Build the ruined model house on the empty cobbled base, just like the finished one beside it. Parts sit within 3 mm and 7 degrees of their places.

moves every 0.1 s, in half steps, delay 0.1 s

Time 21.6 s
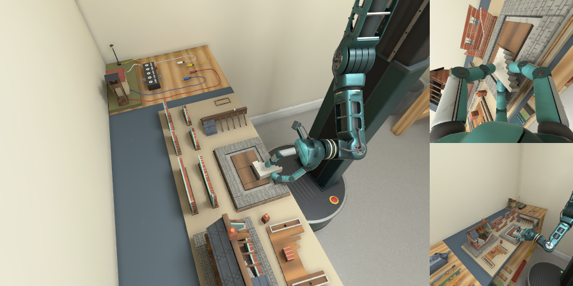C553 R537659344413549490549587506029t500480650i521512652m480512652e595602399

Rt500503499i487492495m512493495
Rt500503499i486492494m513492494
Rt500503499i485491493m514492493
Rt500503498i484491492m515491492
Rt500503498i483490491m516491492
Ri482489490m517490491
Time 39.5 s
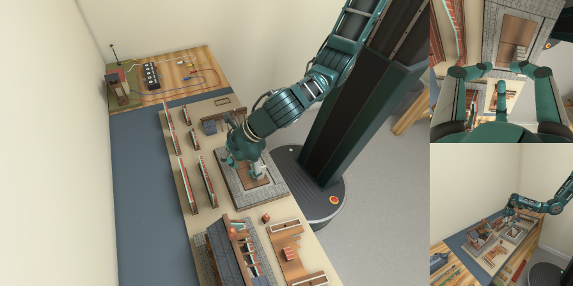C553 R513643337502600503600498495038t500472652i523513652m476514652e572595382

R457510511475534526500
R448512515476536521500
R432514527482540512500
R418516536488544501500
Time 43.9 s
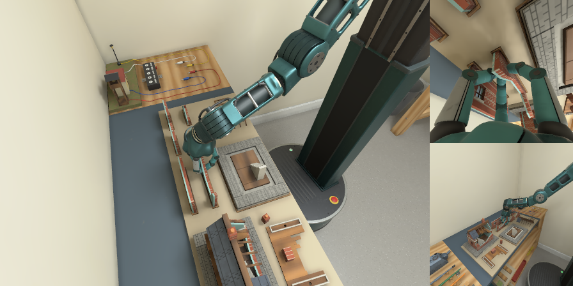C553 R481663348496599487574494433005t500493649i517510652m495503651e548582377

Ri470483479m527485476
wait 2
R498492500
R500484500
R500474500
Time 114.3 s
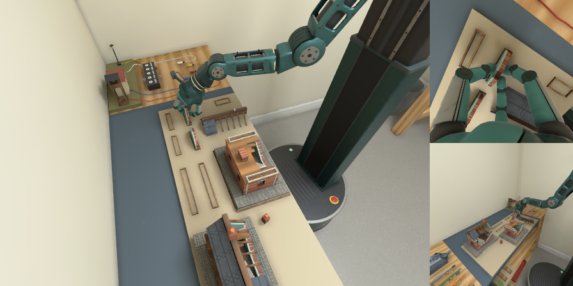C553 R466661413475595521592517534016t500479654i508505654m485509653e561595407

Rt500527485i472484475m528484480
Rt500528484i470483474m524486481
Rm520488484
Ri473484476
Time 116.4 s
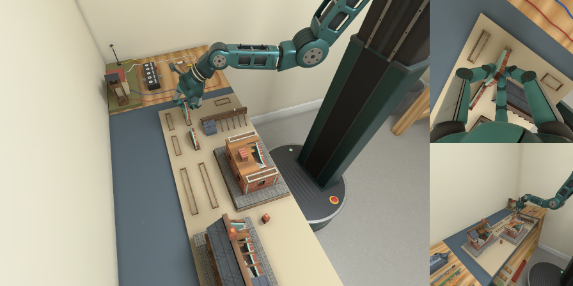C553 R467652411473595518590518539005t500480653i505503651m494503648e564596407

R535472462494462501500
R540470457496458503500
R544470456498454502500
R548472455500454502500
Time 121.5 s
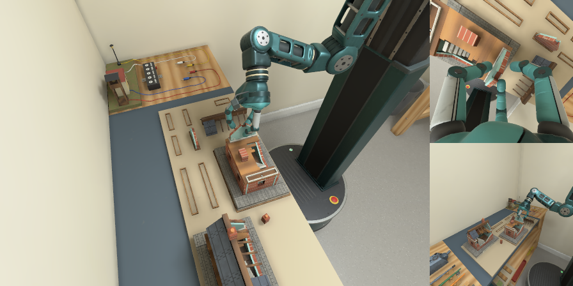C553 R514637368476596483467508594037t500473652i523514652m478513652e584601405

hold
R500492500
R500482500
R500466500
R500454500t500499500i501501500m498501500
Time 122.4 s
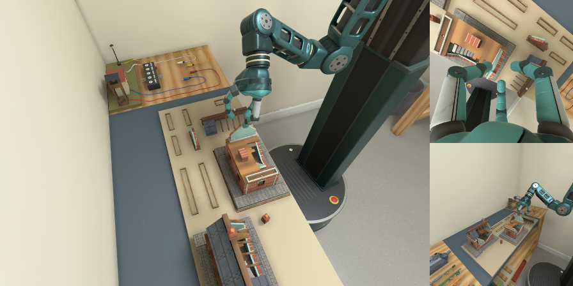C553 R513626368476596484469508595040t500472652i524514652m476514653e580601404

R449522511498518498500
R438536515497522496500
R427544522497526495500
R420548527496530491500
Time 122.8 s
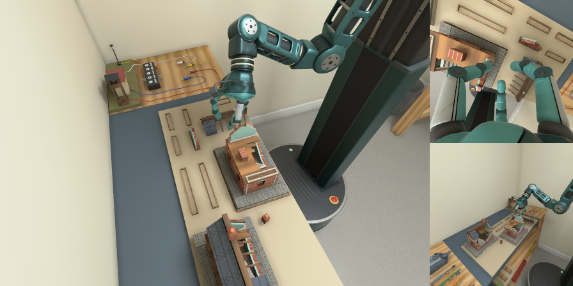C553 R502631370476596486483510598040t500472652i524514652m476514653e575600404

R414550530495530487500
R412550531494528483500
R416550530494526481500
R424548528494524481500
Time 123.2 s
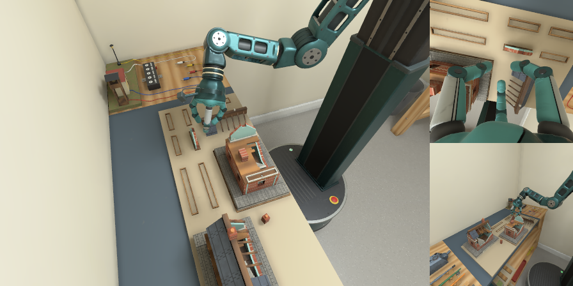C553 R484642377485598486505515599040t500472652i524514652m476514653e561595405

R439540523495520485500
R455530520497516486500
R472520512498510490500
R485512507499506494500
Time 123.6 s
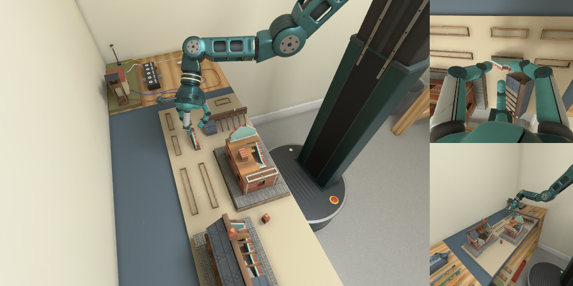C553 R472650381495599485520516597040t500472652i524514652m476514653e545586407

R495506503
hold
hold
hold
R500518500
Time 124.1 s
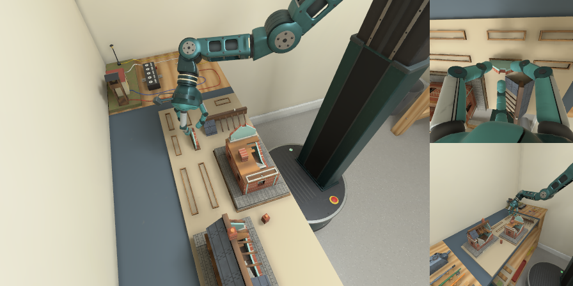C553 R471651382496599484522516596040t500472652i524514652m476514653e542584407

R500534500
R500542500
R500540500500500502500t500502500i498499500m502499500
R500532500t500505499i494496498m506496498
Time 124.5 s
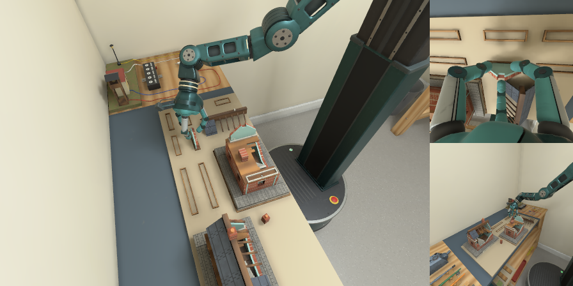C553 R471657382496599484522516596040t500472652i524514652m476514653e540582407

R500520500t500502500i498499500m502499500
R500508500t500505498i493496497m507496497
Rt500499501i502501501m498501501
hold
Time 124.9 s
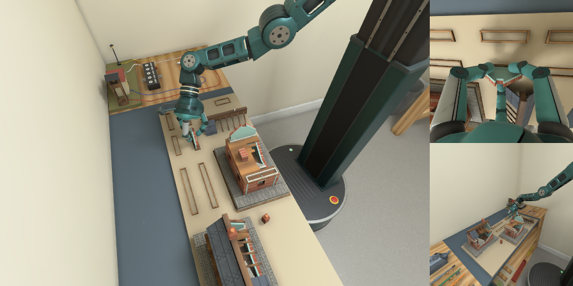C553 R471661382496599484522516596029t500476651i519511651m481511651e538580407

Rt500500501i501500501m499500501
Rt500505500i497498500m503498500
Ri496498500m504498500
Rt500505500i497498500m504498500
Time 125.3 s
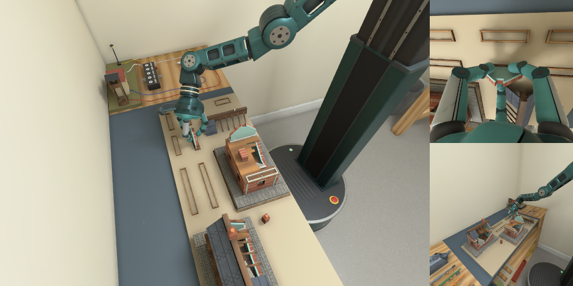C553 R471661382496599484522516596029t500478652i520511652m480511652e538580407

Rt500505500i497498500m504498500
Rt500505500i496498500m504498500
Rt500505500m504498500
Rt500505500i496498500m499500500
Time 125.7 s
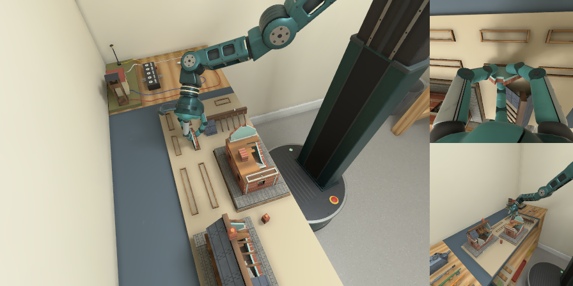C553 R471661382496599484522516596019t500483653i516509652m484509653e538580407

Rt500505500i496498500
Rt500506499i496498500
Rt500506499i496498500
Rt500501499i496498500
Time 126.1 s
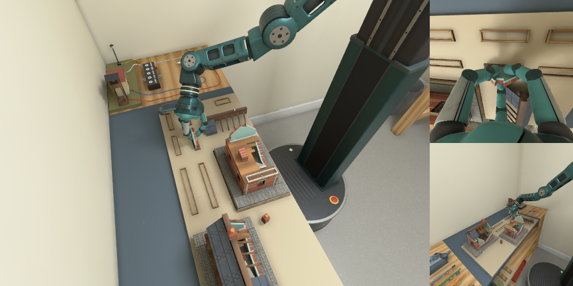C553 R471661382496599484522516596014t500489653i512507652m482510653e538580407

Rt500499500i496498500
Ri496498500
Ri495497500
hold
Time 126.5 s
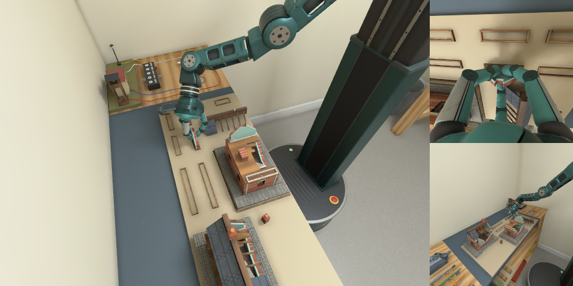C553 R471661382496599484522516596012t500488653i509505653m481511653e538580407

Rt500505498i493496496m508496497
Rt500514492i482490486m520489489
Rt500522486i473484476m530483480
Rt500522485i472484474m532482477
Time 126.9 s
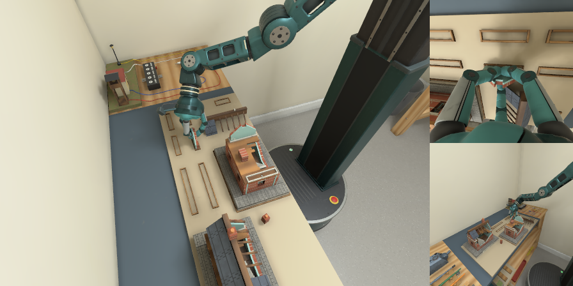C553 R471661382496599484522516596006t500492651i506503652m483510652e538580407

Rt500520487i473484476m531482478
hold
hold
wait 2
R498498498
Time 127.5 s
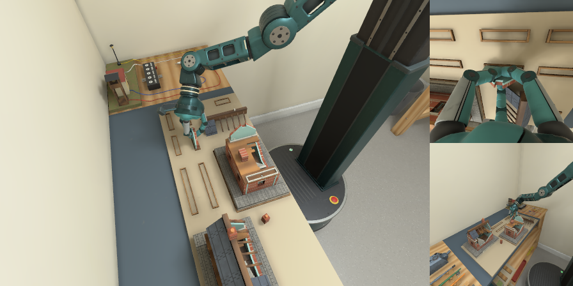C553 R471661382496599485522516596005t500493650i505503651m483510652e538580407

R496498499
hold
hold
hold
R498492500
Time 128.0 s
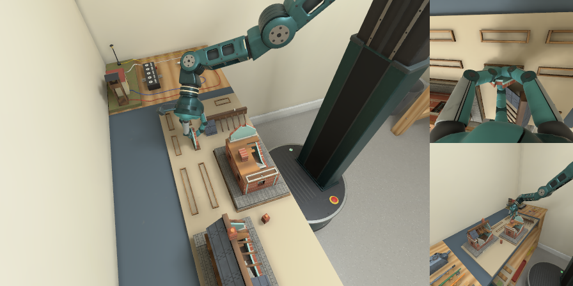C553 R471661382496599485522516596005t500493650i505503651m483510652e537580407

R498484500
R500474500
R502470500
R502470500
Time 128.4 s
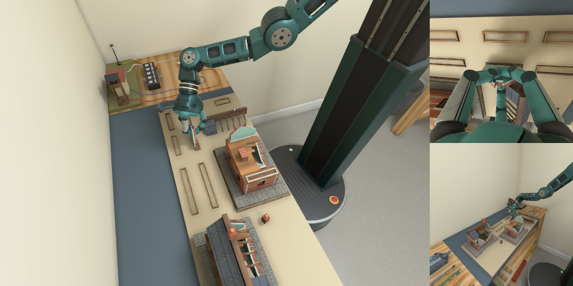C553 R471657382495599484522516596005t500494650i505503651m483510652e539581407

R502476500
R500486500
hold
hold
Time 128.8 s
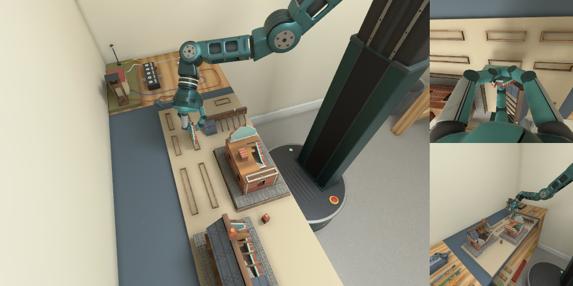C553 R471653382495599484522516596005t500494650i505503651m483510652e541583407

hold
hold
R503498495501496504500
R504496489502490508500
R506494480505478513500
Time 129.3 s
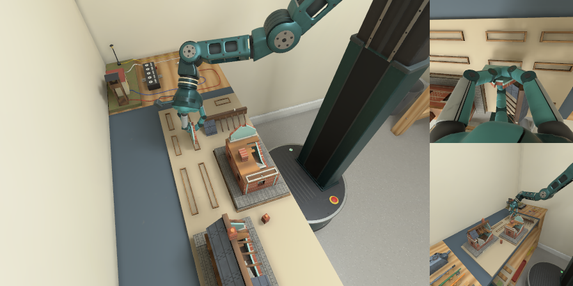C553 R471653382495599485521516596005t500494650i505503651m483510652e542584407

R507494474508468519500
R508496468511454522500
R509500467511444524500
R508502468513438524500
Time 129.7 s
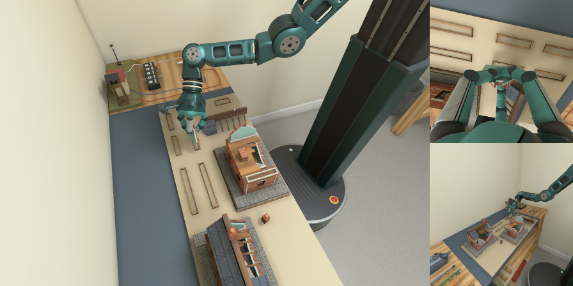C553 R472652377485598488497512599005t500494650i505503651m483510652e545586404

R508504468515436521500
R506502468517436521500
R506502470516434519500
R504500472518434519500
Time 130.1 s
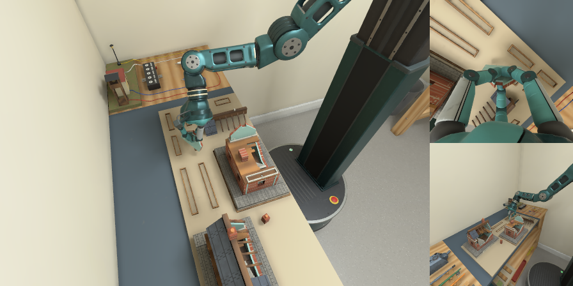C553 R473653370474596489452498588005t500494650i505503651m483510652e544585400

R505500474520434518500
R507500474520434516500
R507496474520436516500
R505494474521434514500
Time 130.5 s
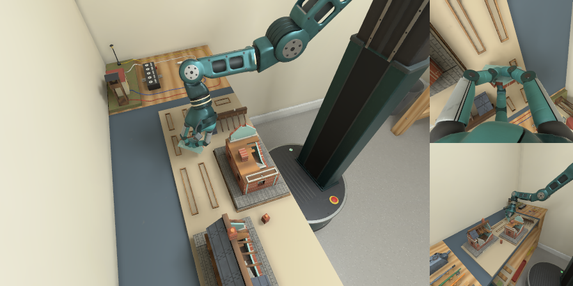C553 R474653364467594487418479554005t500494650i505503651m483510652e542583395

R507492474523434513500
R507490474521434514500
R509488474521434512500
R509486476523434512500
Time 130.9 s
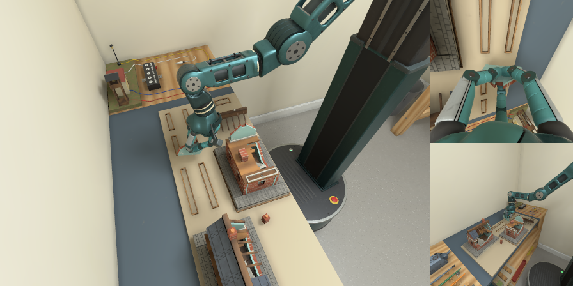C553 R475651359464592485407464505005t500494650i505503651m483510652e541581389

R511484475523434512500
R513482475523436512500
R513480475521434512500
R515480476520434510500
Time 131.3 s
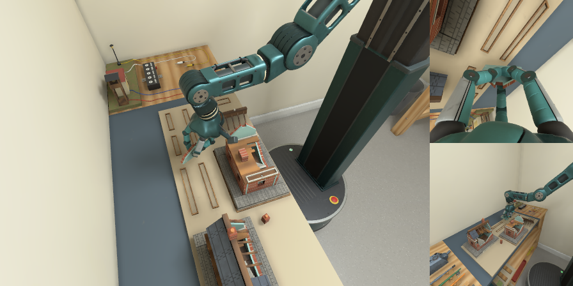C553 R478648353464592483420460456005t500494650i505503651m483510652e544581383

R519480475522434510500
R522478477523434512500
R524478477521434512500
R526476478520434510500
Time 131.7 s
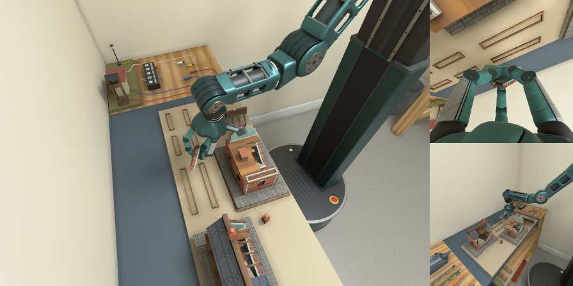C553 R481644348466592480454465418005t500494650i505503651m483510652e549584379

R528476478522434510500
R534476478522432510500
R538476478522432510500
R543476481520434510500
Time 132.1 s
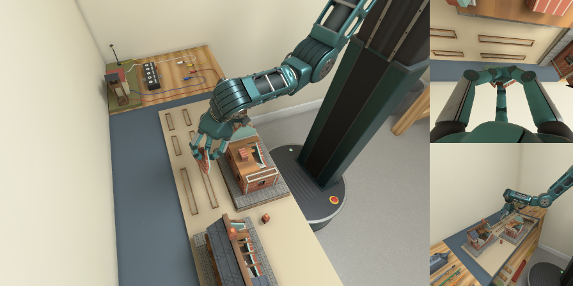C553 R487639344470593479501478402005t500494650i505503651m483510652e557588378

R549476481522434510500
R556478482522434510500
R559478481522434510500
R565482480524434507500
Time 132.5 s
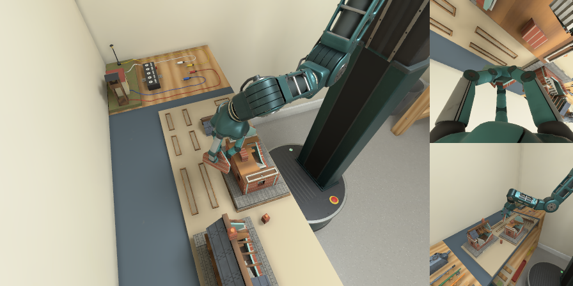C553 R498634340473594480548495412005t500494650i505503651m483510652e568593381

R570484481526434507500
R574490480526436505500
R574498480527440502500
R565508480524448499500
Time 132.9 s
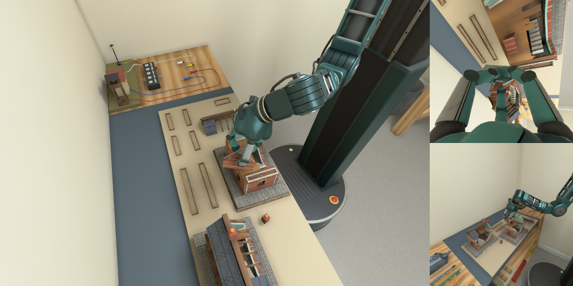C553 R512630336477596485583512445005t500494650i505503651m483510652e578597385

R556516482520458496500
R538518486513474495500
R523514491509486496500
R509508494
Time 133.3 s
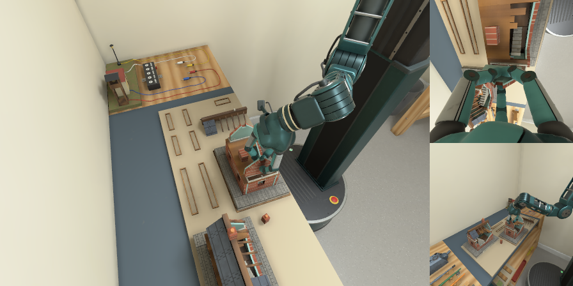C553 R524633333481598494595517475005t500494650i505503651m483510652e583599386

hold
R500500500500500500500
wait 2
R500500502
R500502502
R500506502
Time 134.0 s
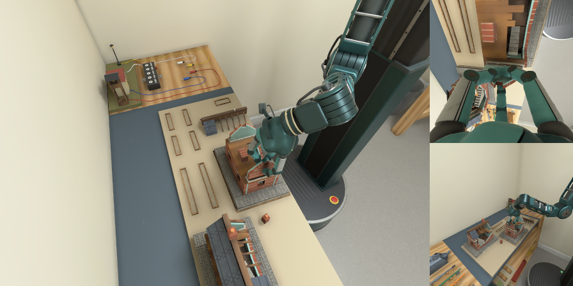C553 R525634332482598495596517478005t500494650i505503651m483510652e583599386

R500510502
R502508502498500500500
R504504501
R504504501500500498500
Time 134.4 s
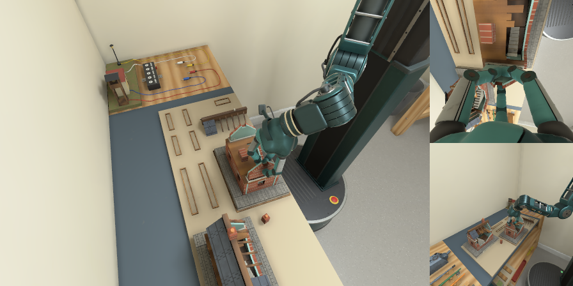C553 R526636332482598495596517478005t500494650i505503651m483510652e584599387

R500506500501500496500
R496506499503500493500
R493504497502498491500
hold
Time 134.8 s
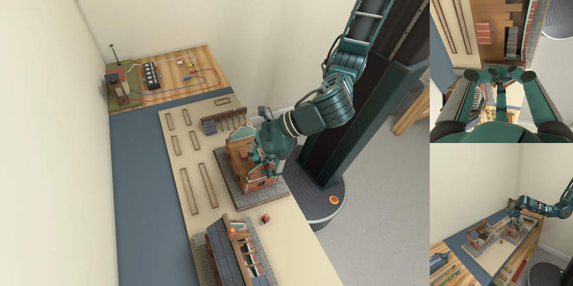C553 R526637332485599496597514478005t500494650i505503651m483510652e583599386

hold
hold
Rt500516489i476486479m528484481
Rt500502496i492495491m515491491
Rt500486502i511506500m500500499
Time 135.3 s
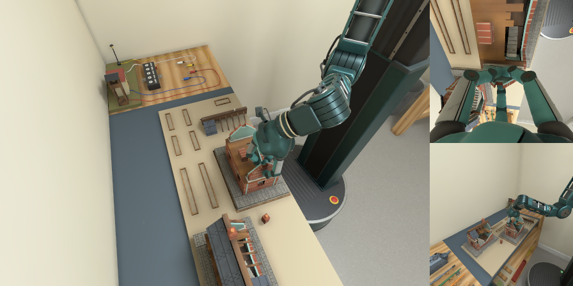C553 R525637332487599496597512479005t500493650i505503651m483510652e582598386

Rt500482503i518510502m494504501
Rt500481504i518510503m493504501
R500500500i514508502m493504501
Rt500496500i505503500m497502500
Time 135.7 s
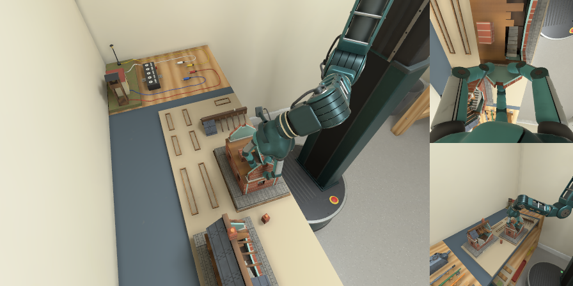C553 R525637332487599496597512479034t500475652i521512652m478513653e582598386

hold
Ri499499500m501500500
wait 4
R502502502
hold
hold
